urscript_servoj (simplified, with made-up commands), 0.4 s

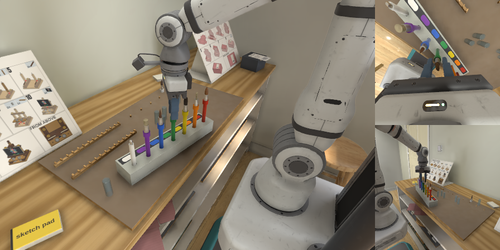R joints -10 -5 125 0 60 -33, 396 60 160, 0 1 -100, 68 -73 0, 24. Torso joints 345. Base. Camera 111 499 502, 38 -71 -59, -86 -50 5
servoj([-0.1737, -0.0904, 2.1860, 0.0056, 1.0439, -0.5762])
rq_move(198)
set_torso([0.345])
set_base([0.000, 0.000, 0.0000])

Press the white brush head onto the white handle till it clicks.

servoj([-0.1735, -0.1219, 2.1268, 0.0056, 1.1336, -0.5759])
